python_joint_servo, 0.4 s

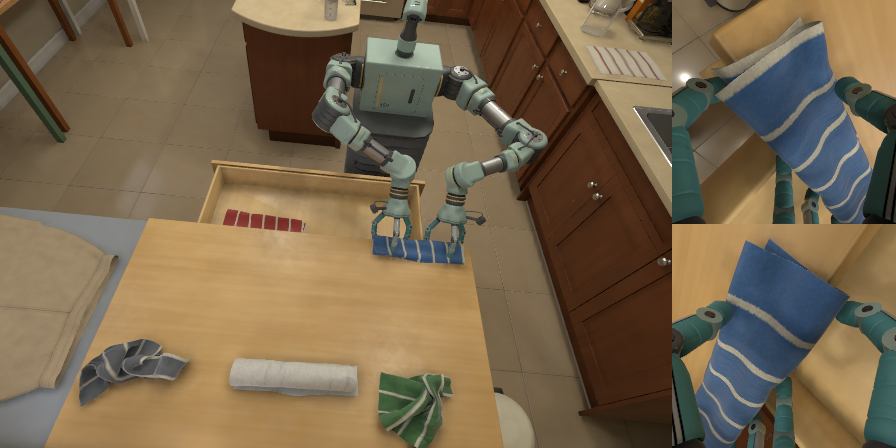R joints 105 7 -118 90 -136 72 76, 638 5 859, 61 0 -80, -80 0 -61, 96, tips 0 -56 147, 48 28 146, -49 28 146. L joints 89 39 -95 103 -151 83 48, 640 186 859, 61 0 -80, 80 0 61, 96, tips 0 56 147, 49 -29 147, -49 -28 147. Torso joints 257. Base. Camera 1294 -200 1848, -58 1 -82, -8 99 7
right.servo_j([1.829, 0.120, -2.064, 1.565, -2.372, 1.263, 1.318])
right.gripper.move(0.096)
right.move_thumb(0.000, -0.056, 0.147)
right.move_index(0.048, 0.028, 0.146)
right.move_middle(-0.049, 0.028, 0.146)
left.servo_j([1.560, 0.675, -1.658, 1.793, -2.640, 1.454, 0.838])
left.gripper.move(0.096)
left.move_thumb(0.000, 0.056, 0.147)
left.move_index(0.049, -0.029, 0.147)
left.move_middle(-0.049, -0.028, 0.147)
torso.move(0.257)
base.move(0.000, 0.000, 0.000)

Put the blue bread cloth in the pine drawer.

right.servo_j([1.822, 0.118, -2.062, 1.548, -2.378, 1.254, 1.315])
right.move_index(0.049, 0.029, 0.146)
right.move_middle(-0.048, 0.028, 0.147)
left.servo_j([1.557, 0.671, -1.659, 1.785, -2.654, 1.449, 0.842])
left.move_middle(-0.049, -0.029, 0.147)
